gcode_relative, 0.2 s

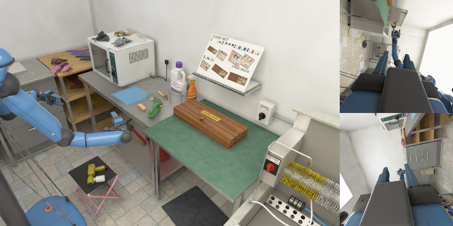R 571 -208 1071, 30 95 0, 0 0 -100, 44. L 424 226 1072, 32 -95 0, 0 0 100, 44. Base. Camera -90 -1348 1949, 59 58 -56, 70 -72 0

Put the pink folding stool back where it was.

M100 (base) -3.6 49.2 -0.2
